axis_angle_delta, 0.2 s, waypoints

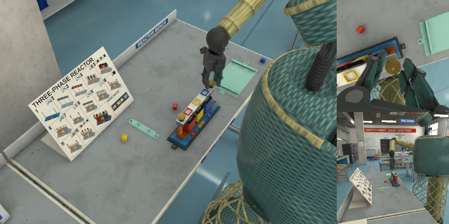R 475 -167 181, 0 0 -100, -50 -87 0, 40. Base. Camera -100 744 1253, 43 -47 -77, -74 -68 0

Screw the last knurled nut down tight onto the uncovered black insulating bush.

position: -0.1 0.0 0.0; rotation: 0.00 0.00 1.00 26.5
base: 0.0 0.0 0.0
